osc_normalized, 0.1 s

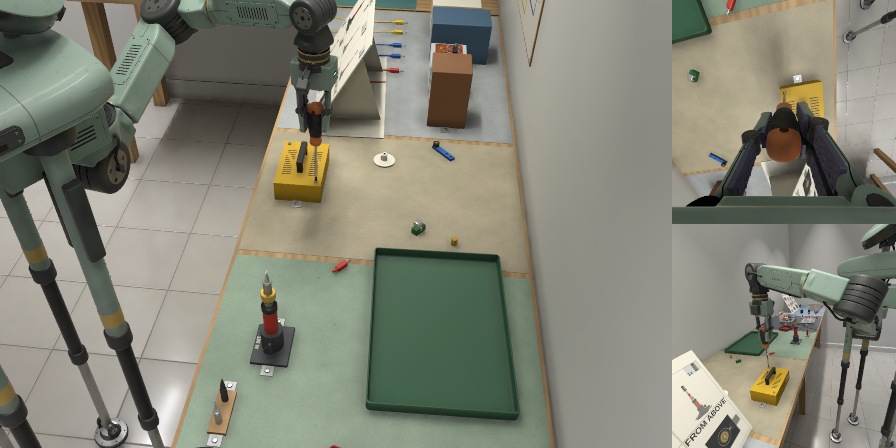R 611 -242 216, 0 0 -100, -40 92 0, 30. Base. Camera -290 -1069 1038, 56 48 -67, 65 -76 0

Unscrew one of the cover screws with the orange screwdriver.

[0.000, 0.000, 0.000, -0.001, -0.002, 0.360, 1.00, 0.000, 0.000, 0.000]
